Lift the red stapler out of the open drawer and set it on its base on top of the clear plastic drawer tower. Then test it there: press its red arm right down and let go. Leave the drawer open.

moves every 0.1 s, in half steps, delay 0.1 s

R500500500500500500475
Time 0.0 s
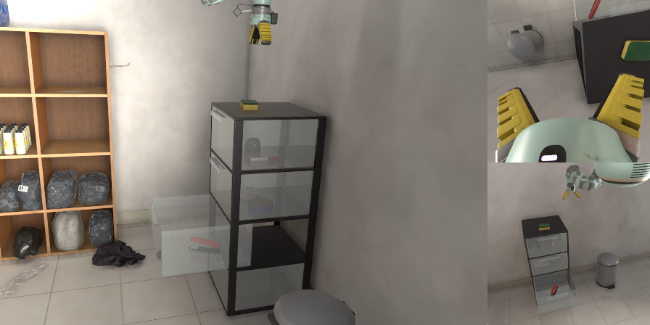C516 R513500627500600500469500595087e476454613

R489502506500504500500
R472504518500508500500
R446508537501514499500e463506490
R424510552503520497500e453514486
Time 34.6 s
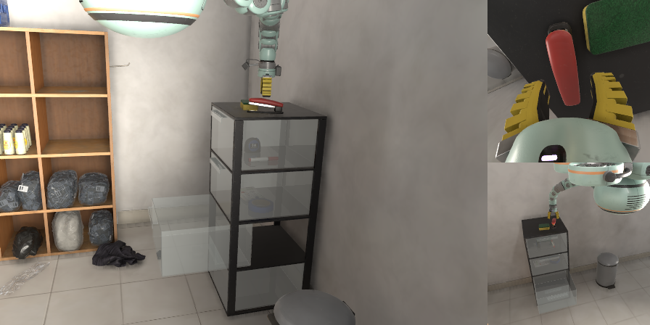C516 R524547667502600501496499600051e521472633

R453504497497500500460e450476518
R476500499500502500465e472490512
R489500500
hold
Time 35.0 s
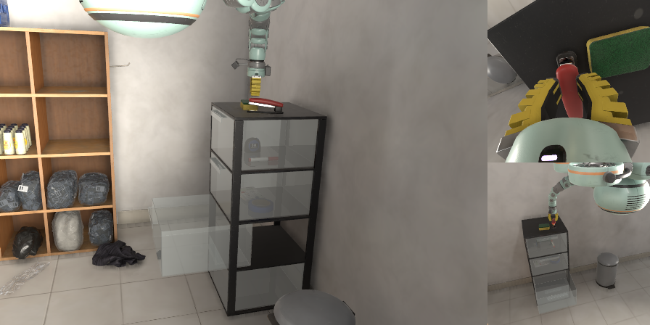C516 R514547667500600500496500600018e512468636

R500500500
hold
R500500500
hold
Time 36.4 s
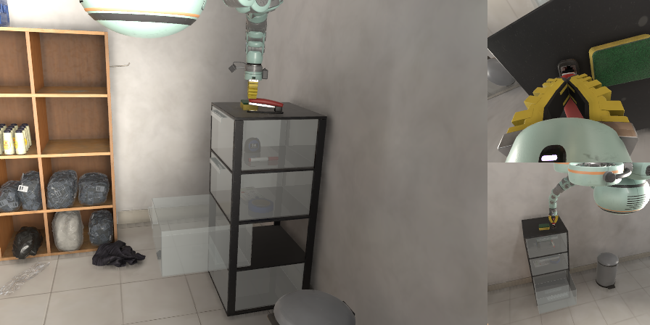C516 R512551666500600501496499600000e510470636

R494526495
R496526493
R494526492
R497522492
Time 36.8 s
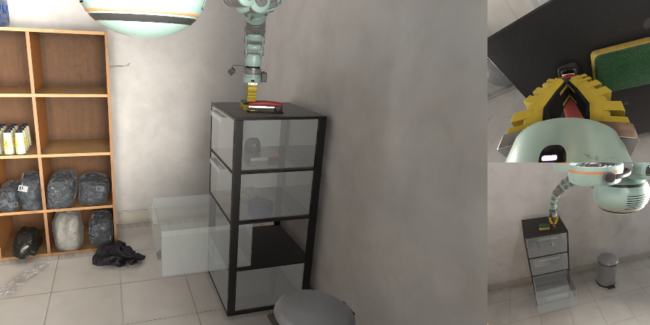C516 R511554666501600501496499600000e509472637

R497518492
hold
hold
R500502494
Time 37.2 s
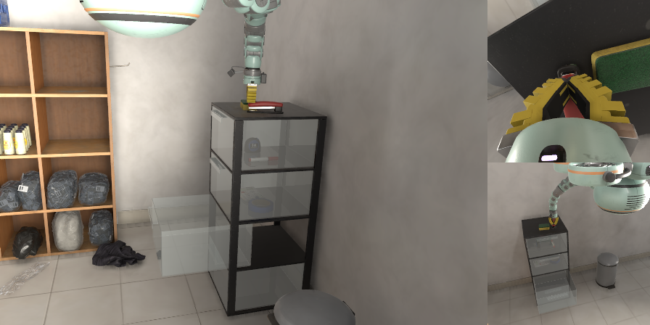C516 R511555666501600501496499600000e509473637

R503486497499500501540
R506472500499500501540
R502468504499500501540
R482466513499500501540
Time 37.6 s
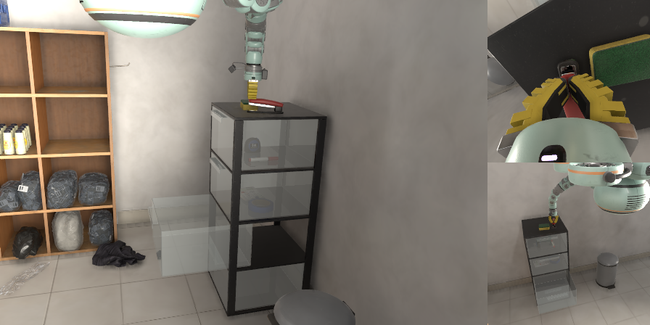C516 R512550666501600501496499600009e509470637

R458466527499500501540e482486508
R437472540499500501540
R428480547500500503540
R424482549500500500540e460514531
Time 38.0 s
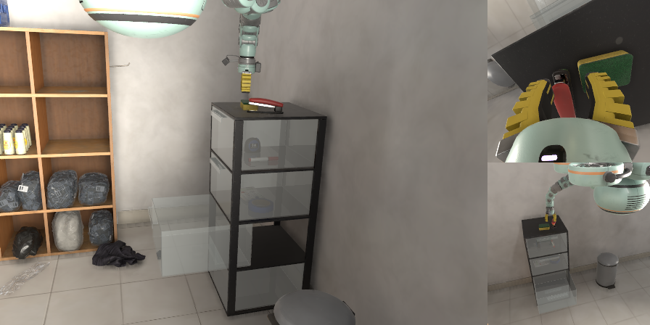C516 R503544672500600500496500600048e506467639

R429484546500500500535e467530524
R447488535e479536513
R468494522e482526510
R488498510
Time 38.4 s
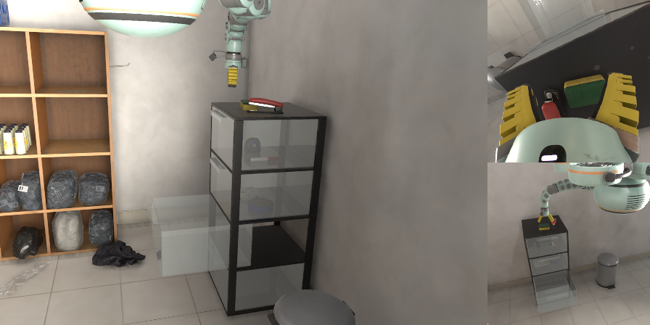C516 R491541680500600500496500600080e499472644

hold
hold
hold
hold
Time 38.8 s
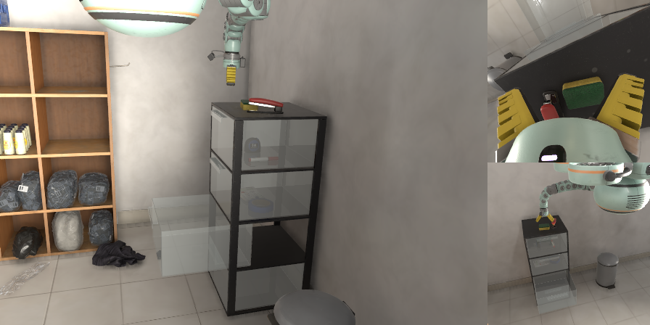C516 R490541681500600500496500600087e498473644

hold
hold
hold
hold
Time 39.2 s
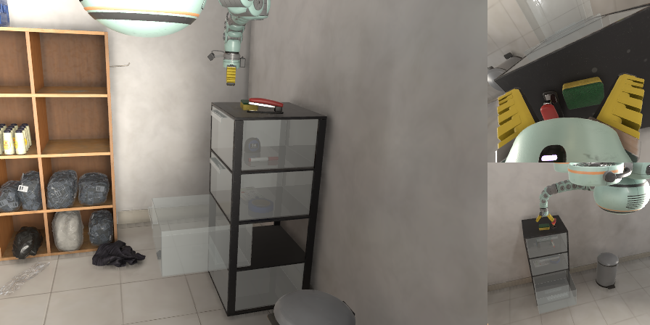C516 R490541681500600500496500600087e498473644

hold
hold
hold
hold
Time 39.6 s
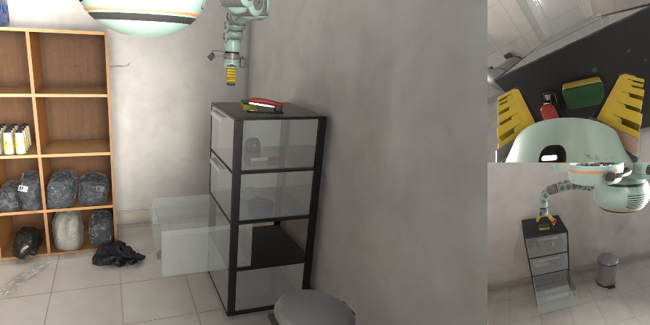C516 R490541681500600500496500600087e498473644

done
